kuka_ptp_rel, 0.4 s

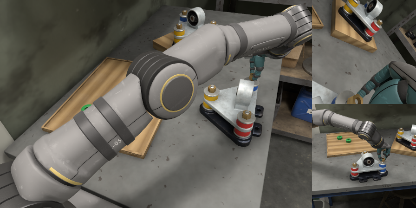R joints 27 63 -14 34 47 66 -67, 629 -242 103, 0 0 -100, 92 39 0, 7, tips 14 24 104, 13 50 105, 6 38 53. Torso joints 532. Base. Camera 12 -246 516, 66 34 -67, 41 -91 -6

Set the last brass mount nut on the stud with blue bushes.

PTP_REL {A1 -0.08, A2 -0.36, A3 0.15, A4 1.15, A5 0.06, A6 -0.59, A7 -0.55}
GRIP(0.0)
SET_thumb({thumb_x -0.3, thumb_y -2.9, thumb_z 1.1})
SET_index({index_x 0.1, index_y 1.9, index_z 1.0})
